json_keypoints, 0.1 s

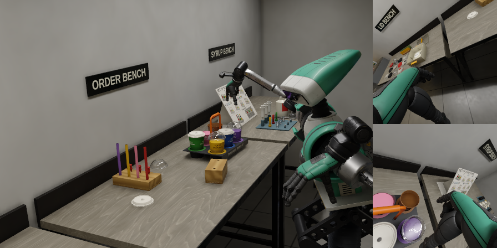R 428 -702 272, -1 -1 -100, 42 -91 1, 72, tips 15 -13 123, 15 105 124, 6 44 74, -10 40 66, -21 39 59. L 193 520 262, 0 0 -100, -100 0 0, 96, tips 15 12 123, 21 -106 124, 4 -106 125, -13 -107 122, -28 -104 102. Base. Camera 365 1555 751, 14 -96 -26, -99 -13 -5
{"right": {"points": [429.7, -701.0, 392.3, 408.9, -660.8, 272.0, 448.0, -744.1, 272.6], "thumb": [15.3, -12.6, 122.9], "index": [14.9, 105.2, 123.8], "middle": [6.3, 43.6, 74.3], "ring": [-9.8, 40.3, 66.0], "little": [-21.1, 39.3, 59.4]}, "left": {"points": [192.4, 520.4, 382.1, 134.8, 520.4, 261.9, 250.8, 520.4, 262.3], "thumb": [15.1, 12.0, 123.1], "index": [21.1, -105.7, 124.2], "middle": [4.0, -106.2, 125.3], "ring": [-12.6, -106.9, 121.5], "little": [-28.1, -104.4, 102.2]}, "base": [0.0, 0.0, 0.000]}

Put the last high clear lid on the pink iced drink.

{"right": {"points": [433.3, -700.6, 391.6, 412.0, -660.4, 271.3, 451.2, -744.0, 271.9], "index": [14.9, 105.3, 123.8], "middle": [6.3, 43.7, 74.9], "ring": [-9.8, 40.2, 65.8], "little": [-20.8, 39.3, 59.5]}, "left": {"points": [195.7, 521.4, 381.0, 137.7, 521.3, 261.0, 253.7, 521.3, 261.0]}, "base": [23.3, 5.4, 0.000]}
